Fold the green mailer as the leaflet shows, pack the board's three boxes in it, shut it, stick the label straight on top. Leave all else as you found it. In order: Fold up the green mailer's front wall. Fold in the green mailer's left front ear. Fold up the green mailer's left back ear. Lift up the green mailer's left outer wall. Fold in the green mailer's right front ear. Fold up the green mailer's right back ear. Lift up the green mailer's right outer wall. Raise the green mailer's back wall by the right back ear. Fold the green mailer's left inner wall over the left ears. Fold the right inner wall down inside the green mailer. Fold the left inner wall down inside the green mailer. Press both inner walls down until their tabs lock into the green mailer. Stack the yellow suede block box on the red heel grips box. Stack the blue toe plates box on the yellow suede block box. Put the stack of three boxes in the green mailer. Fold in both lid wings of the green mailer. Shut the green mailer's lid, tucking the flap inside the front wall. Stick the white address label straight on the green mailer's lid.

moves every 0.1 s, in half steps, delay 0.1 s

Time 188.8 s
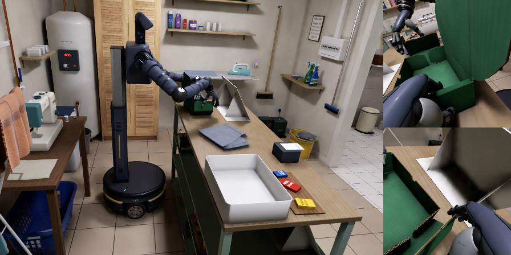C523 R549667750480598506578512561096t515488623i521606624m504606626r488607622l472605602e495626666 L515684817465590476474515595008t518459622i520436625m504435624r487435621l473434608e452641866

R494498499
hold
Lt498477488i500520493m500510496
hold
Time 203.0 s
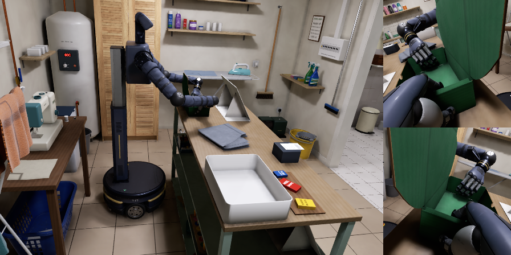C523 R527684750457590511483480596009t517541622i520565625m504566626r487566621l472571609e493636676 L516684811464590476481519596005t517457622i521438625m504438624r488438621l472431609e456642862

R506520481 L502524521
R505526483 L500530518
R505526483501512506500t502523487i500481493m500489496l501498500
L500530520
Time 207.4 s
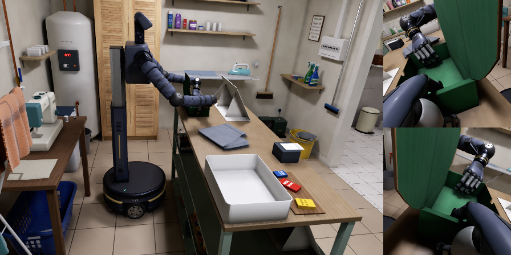C523 R527686751462592510487484598032t515524624i521571625m504571625r488570622l472574609e492637675 L517686809469592476476516596031t515475625i521429626m504428625r488431621l472426609e454642863

R500478500i500502500l501503500 L502480502t500503500i500498500l501496500
R502456500e512480492 L502460502l501497500
R502426500e514470482 L502426502l500499500
R504404493500500500500l500499500e513464476 L500402508500500500500l500501500
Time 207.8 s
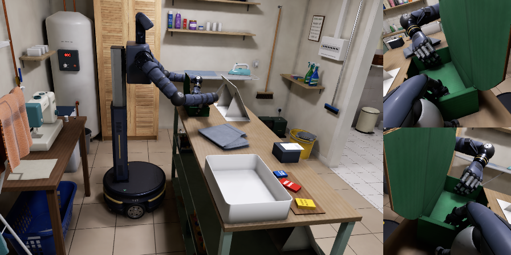C523 R527679751457590509488484598040t515520624i521574625m504574625r488575622l473578609e493635674 L517680810464590476474515595040t515481625i521426626m504426625r488426621l473421609e455641863

R518406469502500490500 L505406536502500490500
R533424447504500480500 L513426560504500480500
R534452450506500481500 L512452562504500480500l500501500
R526474462505500487500 L509474547503502486500
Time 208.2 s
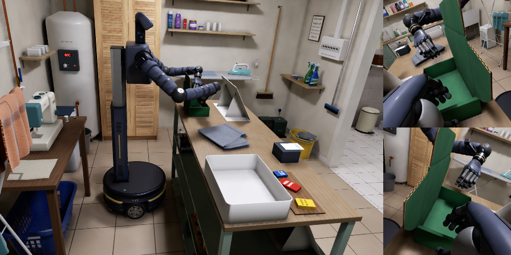C523 R533660743467594511487484598040t515519624i521574625m504574625r488575622l473577609e495627667 L519661819473594478475516596040t515481625i521426626m504426625r488425621l473422609e455635870

R514492478502500492500 L505492525502502492500
L502498509
R500502500
L500502500
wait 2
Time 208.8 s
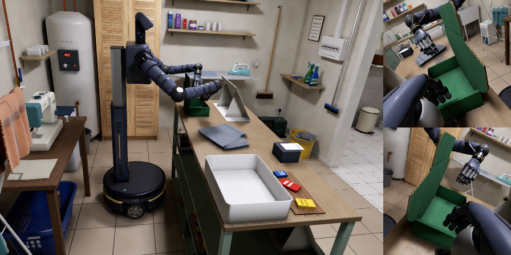C523 R535658739471595512486483598040t515519624i521574625m504574625r488575622l473577609e494624664 L520659823478595479477516596040t515481625i521426626m504426625r488425621l473423609e453632873

L498502500
L494500499
hold
hold
hold
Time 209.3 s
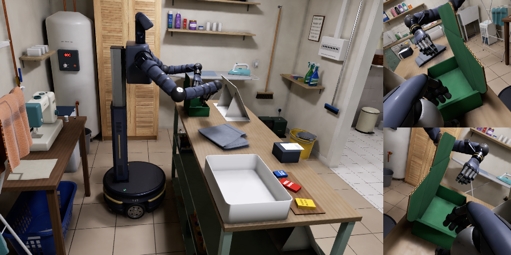C523 R535658739471595512486483598040t515519624i521574625m504574625r488575622l473577609e494624664 L519659823478595479477516596040t515481625i521426626m504426625r488425621l473423609e453632873

R503496486500510498500 L497490516502488498500t500506500i500494500m500494500r500494500l500494500
R505492473499524494500 L495476536505476493500t500514500i500486500m500485500r500485500l500489500
R509486453500540488500 L491460557509462487500t500519500i500481500m500481500r500483501l500483498e437476553
R510480441499552484500 L486448573511450486500r500487500
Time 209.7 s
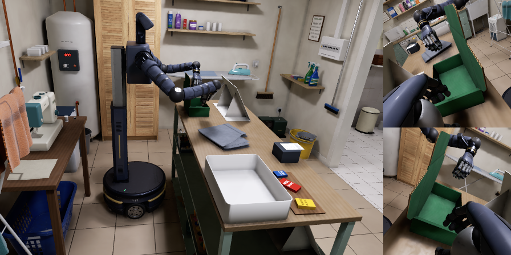C523 R537657736476596515497484599040t515519624i521574625m504574625r488575622l473577609e491624660 L519655828484596479466515593059t515490625i521416626m504416626r488415622l472414609e449632877

R508478436499558484500 L480440580513442488500
R510478441499560484500 L478438579512440490500
R508478449499562484500 L475438575511438494500r500499500
R504478458501562486500 L470440570510438500500
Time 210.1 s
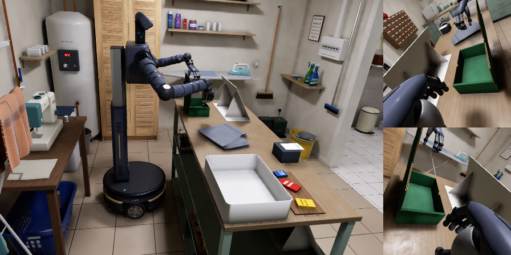C523 R540652723496598520538482591040t515519624i521574625m504574625r488575622l473577609e476616642 L516642846500599485431511571080t515501625i521406626m504406625r488406622l472405607e430623890

R498478469501560486500 L467442565507440504500
R494478480501558486500 L465442562505440505500
R489478492502558488500e467480481 L464444558505440505500
R488478498502558490500e477514493 L464446556505442505500
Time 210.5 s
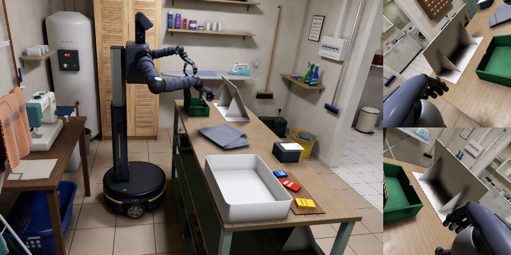C523 R540647717515597518571476566040t515519624i521574625m504574625r488575622l473577609e464604632 L509630860504600491406506533080t515501625i521406626m504406625r488405622l473405607e414607898

R490478498502558490500e491536506 L464444558505442507500
R493476496502558488500e501554516 L464442560505440507500
R494480497502552490500e510560522 L464442560505438505500
R496486497502540492500 L466442561505440505500
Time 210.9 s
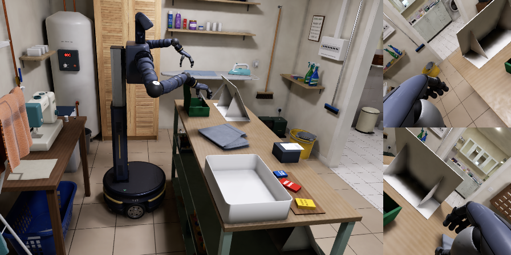C523 R538642716529595511590469532040t515519624i521574625m504574625r488575622l473577609e461610632 L501617873502600497401502490080t515501625i521406626m504406625r488405622l473405607e402585899

R498492500501522496500 L470450549503450505500
L479466537503462505500
R500502500498502500500 L488482522502478502500
hold
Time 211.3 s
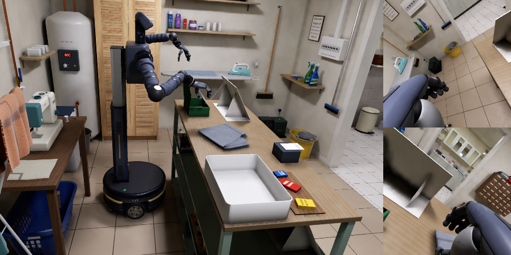C523 R537641716533594507592466518040t515519624i521574625m504574625r488575622l473577609e463617636 L495608883500600500410500457080t515501625i521406626m504406625r488405622l473405607e397574898

hold
hold
Re499508504
R502500500e491534513
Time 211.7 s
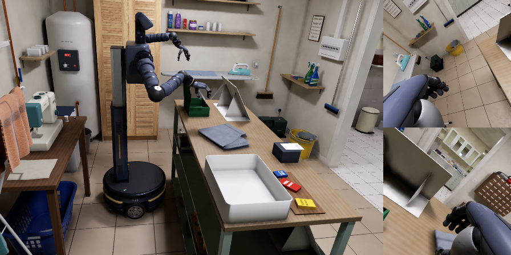C523 R537641716533594506592466518040t515519624i521574625m504574625r488575622l473577609e463617636 L495607883500600500410500456080t515501625i521406626m504406625r488405622l473405607e397574898

Re485560524
Re481572533
Re482576541
Re480578549
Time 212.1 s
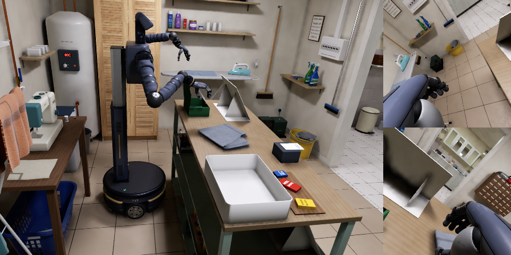C523 R538641716533594507592466518040t515519624i521574625m504574625r488575622l473577609e460628641 L495608883500600500410500456080t515501625i521406626m504406625r488405622l473405607e397574898

Re481578557
R500500500500500500500e483574564
Re484570570
Re487566577
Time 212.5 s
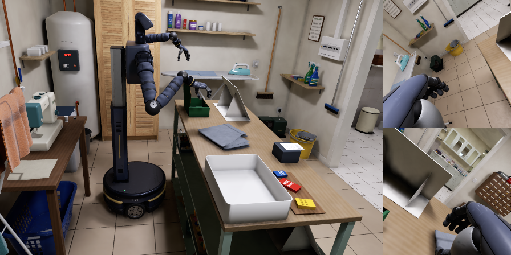C523 R538641716533594507592466518040t515519624i521574625m504574625r488575622l473577609e456644653 L495608883500600500410500456080t515501625i521406626m504406625r488405622l473405607e397574898

Re488560583
Re489554588
Re492548592
Re496542595
